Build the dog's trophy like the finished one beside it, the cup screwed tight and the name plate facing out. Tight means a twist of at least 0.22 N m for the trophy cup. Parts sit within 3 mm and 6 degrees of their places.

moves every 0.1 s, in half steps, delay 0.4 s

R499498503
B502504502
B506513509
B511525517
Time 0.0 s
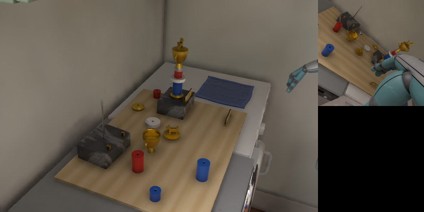C531 R604601435500600500419500558081t513490603i518589604m503590605e684561476

B517538525
R496502500 B521548531
B524555536
B525558538
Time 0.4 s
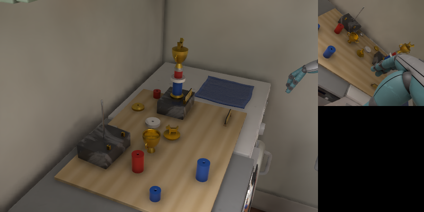C531 R601600431500600500417500556081t513490603i518589604m503590605e680561472

B525558538
B523555536
B520549532
B517539526
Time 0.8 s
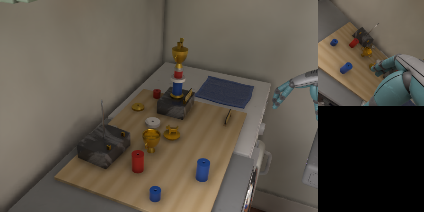C531 R585600408500600500412500548081t513490603i518589604m503590605e660561457

B512527518
B506514510
hold
hold
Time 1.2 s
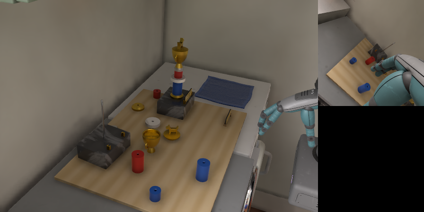C531 R572601384500600500408500539081t513490603i518589604m503590605e642561442

hold
hold
hold
hold
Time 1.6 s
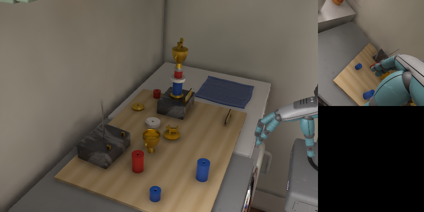C531 R571600381500600500407500538081t513490603i518589604m503590605e640561439

hold
Rm500499500
Ri498500500m500484499
Ri496500500m500463488
Ri496500500m501453468
Ri497500500m502465463
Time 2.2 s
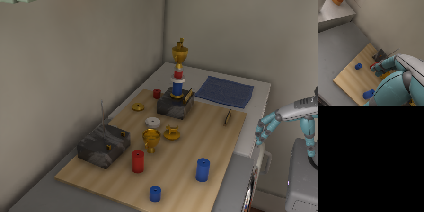C531 R571601380500600500407500538081t513490603i518589604m503590605e640561438

Rm501485473
hold
Rm500499494
hold
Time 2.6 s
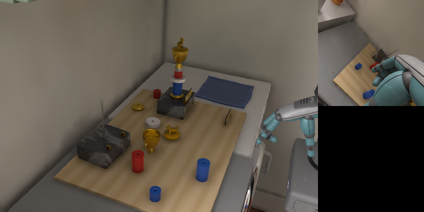C531 R571601380500600500407500538065t513490603i514589604m504545584e640561438

R488506515
R471520535496500502500
R448534562493498504500
R431546586488498504500
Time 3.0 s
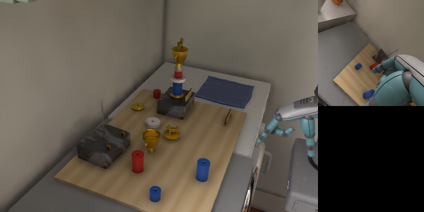C531 R571601380500600500407500538061t513489603i513589604m505537564e640561438

R421554600487496505500
R415560608485496505500
R415562610485496505500
R415562612483496506500
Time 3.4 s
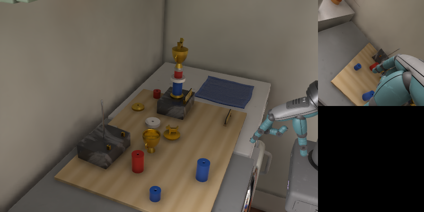C531 R566604386499600498407500537061t513489603i513589604m505536563e641561442

R416562614483496506500
R416562614483494506500
R415564612483494506500
R415564612483494506500
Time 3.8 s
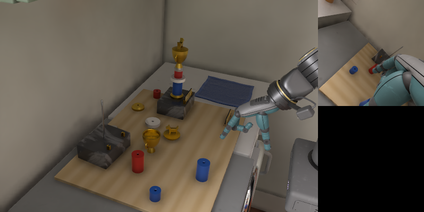C531 R553613402497599490406500535061t513489603i513589604m505536563e643560446

R417564611484496508500
R416562614484496508500
R417562616486496507500
R415562617488496506500
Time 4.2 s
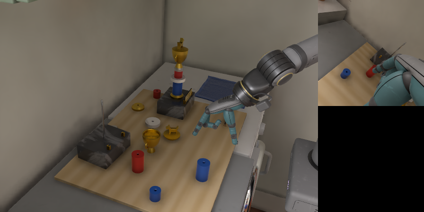C531 R540623418495598481405501532061t513489603i513589604m505536563e639561446

R415562615488496508500
R416564614489496505500
R417564611489496505500
R419564610491496505500
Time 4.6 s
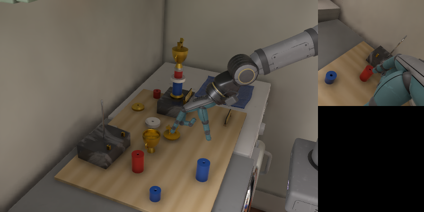C531 R527633435493596472404502529061t513489603i513589604m505536563e628563443

R426558598491496505500e410560548
R439550583
R457536557
R474520533
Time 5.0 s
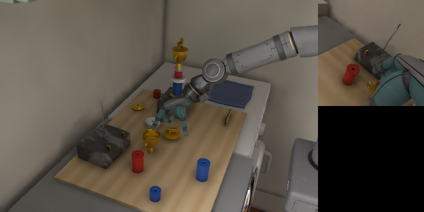C531 R512645455491594467404501527061t513489603i513589604m505536563e611570448

R489508514
hold
hold
hold
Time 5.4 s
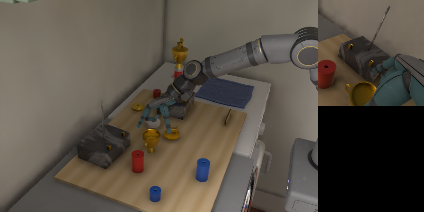C531 R504651465491593464403501526061t513489603i513589604m505536563e601577453

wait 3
R501498502
hold
hold
R503518501t500503501i500497501
R504534500500498500500t500509501i500492501
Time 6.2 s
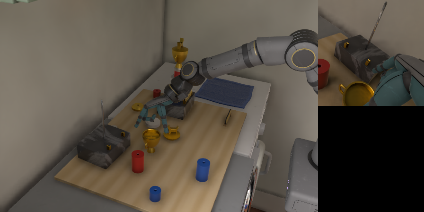C531 R503652466490593464403500526061t513489603i513589604m505536563e601578453

R504540500t500511501i500489501
R504530500t500512500i500487500
R502518499t500511500i500489500
Rt500505500i500494500
Ri500498500
Rt500510500i500491500m500500498
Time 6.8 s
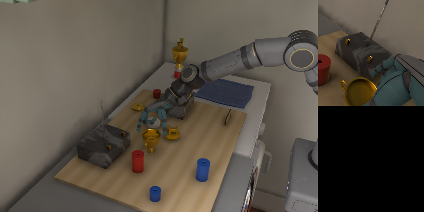C531 R504656466491593464403500525046t513499605i513579605m505536563e600579455

Rt500518499i501483499m500500497
Rt501523498i502478498
R501498502m501500497
R501482502i501478497
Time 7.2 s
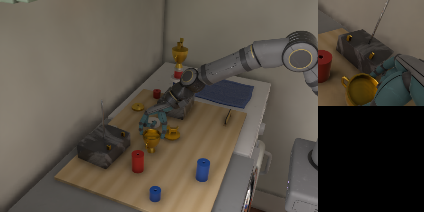C531 R504658466491593464403500525037t513505605i513572605m505536561e600579455

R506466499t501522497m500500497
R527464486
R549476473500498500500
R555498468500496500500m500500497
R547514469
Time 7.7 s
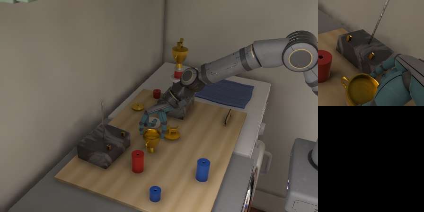C531 R504655466491593464403500525036t513506605i513572605m505537558e600579455

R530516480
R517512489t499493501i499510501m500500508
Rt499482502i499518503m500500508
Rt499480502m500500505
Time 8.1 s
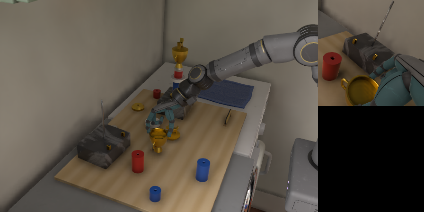C531 R511654461491593464403500524015t513519603i513557604m505537555e606573453

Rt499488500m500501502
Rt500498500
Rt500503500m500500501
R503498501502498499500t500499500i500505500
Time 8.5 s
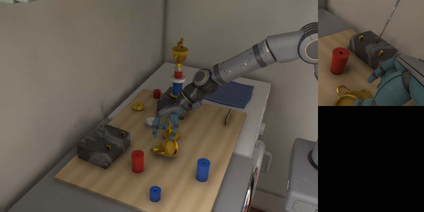C531 R513655460491593464403500524030t513509605i513568606m505536562e607573453

R508494503505492497500t500492500i500511500
R514492502512484496500t500486500i500515499
R514490502518472495500t500485499i500514498
R513490498522464495500i500509498
R507492496526460494500
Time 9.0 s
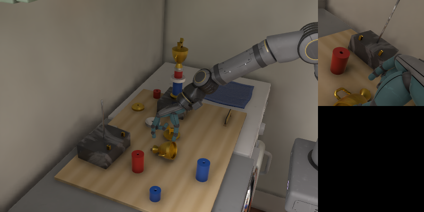C531 R513655460492593464403500523036t513506605i513572606m505536563e608572453

R507492496527458495500
R504494496528456497500
R506494495529456499500
R505496493529456499500
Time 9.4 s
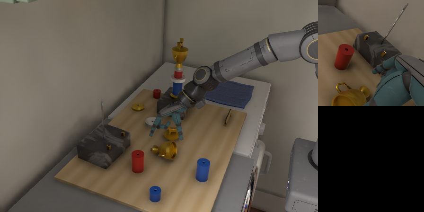C531 R516654460498596472400501509059t513491604i513588604m505536563e608572452

R506498495528456502500
R504498496526456503500
R504500496527454504500
R506500495526454507500
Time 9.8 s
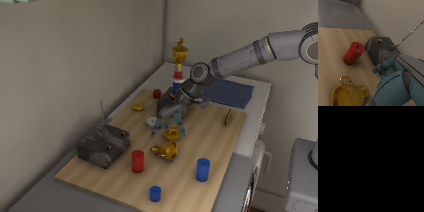C531 R517653459505599488401503486061t513490603i513589604m505536563e607572452

R506502495526454507500
R507502496525456510500
R507502496523456511500
R507504496522456512500
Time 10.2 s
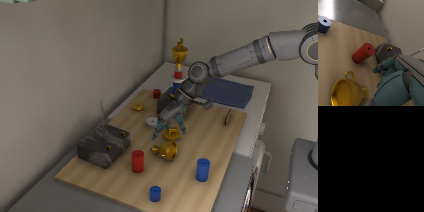C531 R517653459504600504407505463061t513490603i513589604m505536563e608572452

R506504495522454513500
R507506496521454514500
R507508496519454515500
R508508498518454518500
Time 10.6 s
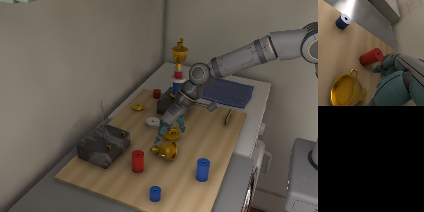C531 R518654459496598518419507442061t513490603i513589604m505536563e609572453

R508510498518454518500
R508512498516454519500
R510514497515456517500
R509520495513462516500
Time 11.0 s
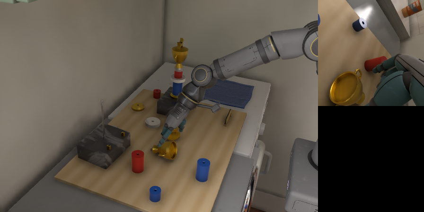C531 R519655458483595526435509425061t513490603i513589604m505536563e610571455

R511522495509470513500
R507518496
Re498500501
hold
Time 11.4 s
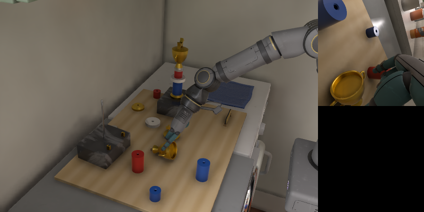C531 R520657458467590528454511412061t513490603i513589604m505536563e611571458

hold
hold
hold
hold
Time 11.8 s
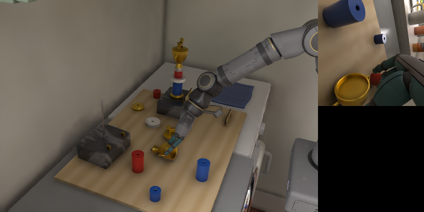C531 R520659457460587528463512408061t513490603i513589604m505536563e611571459

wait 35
R500520500t500508501i500492501
R500536500500498500500t500514501i500486501
R501542502t500515501i500485501
R501532502t500512500i500494500
Rt500505500i500494500
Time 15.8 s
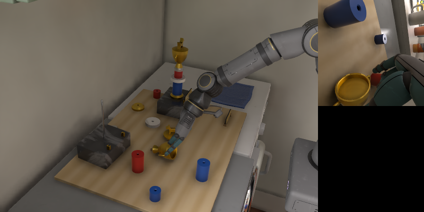C531 R520660457460587527463512408058t513491604i513587604m505536563e611571459

Rt500504500
Rt502512500i501487500m500500498
Rt502521499i501481499m500500497
Rt503523498i502479498
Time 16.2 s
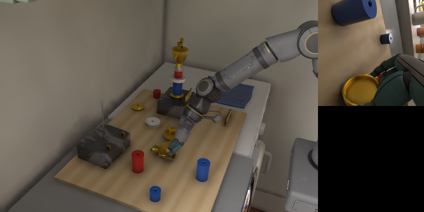C531 R520665457460587527464512408038t512505604i513574605m505536563e609573461

Rt503524497m500500497
hold
R499500503t502523497m500500497
R498494501i501479497
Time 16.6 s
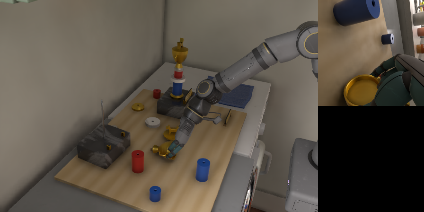C531 R521665457460587527464512408036t512505605i513571605m505537560e609573461

R498478501
R500458500m500500497
R501442502
R501436502
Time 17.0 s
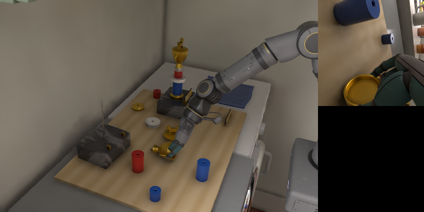C531 R521665457460587527464512408036t512506604i513572605m505537557e609573461

R501452502m500501498
R501470502
hold
hold
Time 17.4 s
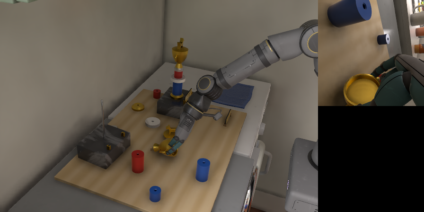C531 R520659457460587527464512408036t513506605i513572605m505537554e612571459

hold
hold
R502498508496504493500
R502498513493506486500
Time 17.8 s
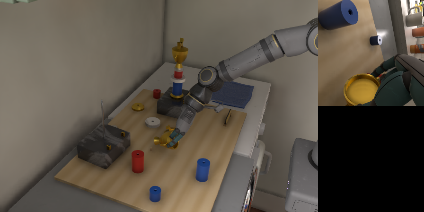C531 R521654457460588527464512408036t513506605i513572605m505538553e613570458

R500496513487510475500
R499496512481512467500
R498498510478516462500
R497500508477516458500
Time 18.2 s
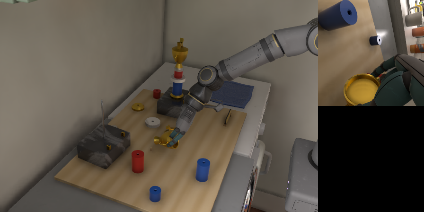C531 R521654457463589526463512408036t513506605i513572605m505538553e613570458

R497500508477518458500
R497500508475518459500
R497500508475518459500
R497500508473516460500
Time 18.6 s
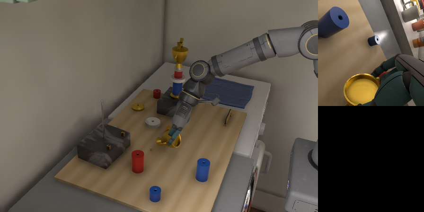C531 R521654458482597518458509410036t513506605i512572605m505538553e607574459

R497500508473516460500
R496502506472516463500
R498502505470518463500
R498502505470518463500
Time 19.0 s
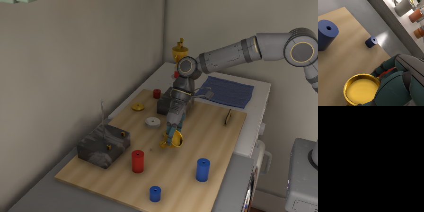C531 R521654459505600505451507413036t513506605i512572605m505538553e600580461

R499502507469518464500
R499504507469518464500
R499506507467518465500
R499506507467516465500
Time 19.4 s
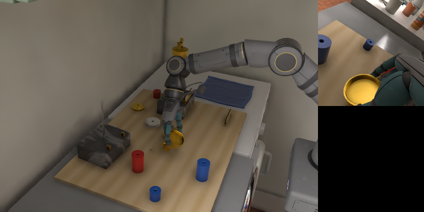C531 R522655459526596489445505417036t513506605i512572605m505538553e594589465

R502508508471514470500
R505508509476512474500
R505506506
hold
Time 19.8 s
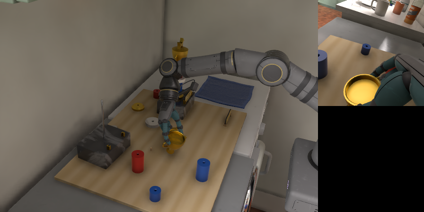C531 R522655459541586469438502422036t513506605i512572605m505538553e589601469

R503500501496502497500
hold
hold
hold
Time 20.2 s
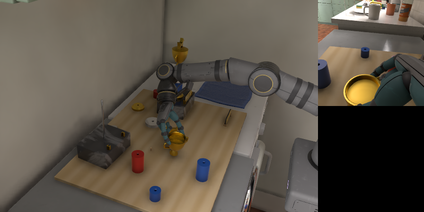C531 R522656460548577459434501425036t513506605i512572605m505538553e587609472

R498500501493500495500t500522497
R499502503488500490500
R499504503487500487500
R502506504487500487500
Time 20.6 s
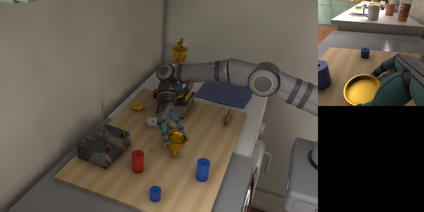C531 R523656460549577458434501425036t513506605i512572605m505538553e587609472

R503510501490500489500
R504514500
R504510498496500496500e498538496
hold
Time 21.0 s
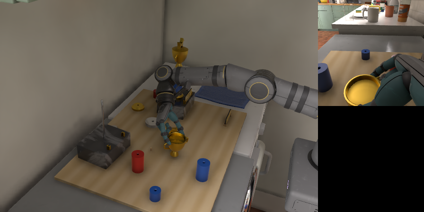C531 R522656460553571453434500425036t512506604i512572605m505538553e585619473

R503502501
hold
hold
hold
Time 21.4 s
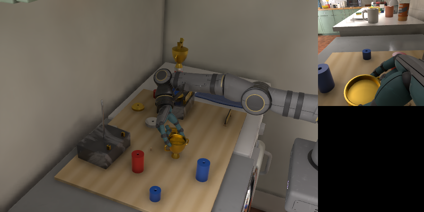C531 R523658460555568451433500425036t512506604i512572605m505538553e585627473

R500502500t501517499i501484499
Rt500506500i500494500
Rt500499500i500501500
Rt500499500i500501500
Rt500498500i500501500
Rt500498500i500502500
Rt500494500i500505500m500500501
